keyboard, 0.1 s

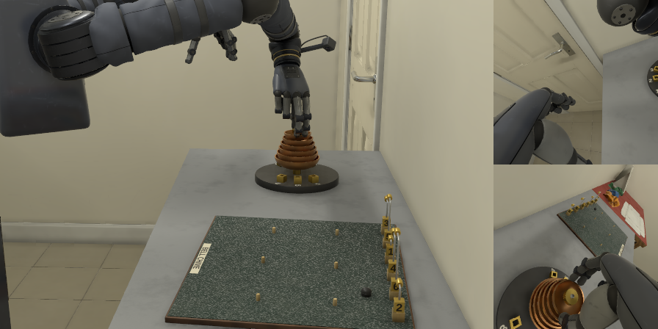R 113 367 1518, 1 100 0, 13 0 -99, 50, tips 15 14 124, 24 78 126, 7 80 125, -10 41 63, -22 40 58. L -85 244 1726, 0 100 0, -88 0 -47, 96, tips 15 12 123, 21 -106 124, 4 -106 125, -13 -107 122, -28 -104 102. Base. Camera 491, 0 29 96, 100 0 0

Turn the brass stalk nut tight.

R> r4 x3 middle -1 2 0 ring 0 -1 2
